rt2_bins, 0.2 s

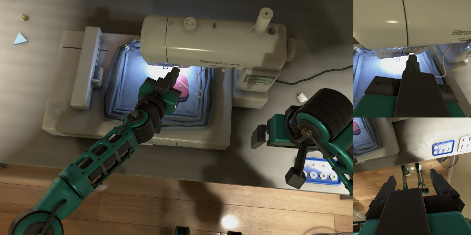R 504 -72 209, 0 0 -100, 0 -100 0, 94. L 703 169 70, 85 -31 -43, -34 -94 0, 0. Camera 352 129 859, 28 3 -96, 9 -100 0

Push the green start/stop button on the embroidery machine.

0 128 128 128 128 128 128 0 114 128 129 128 128 128 254
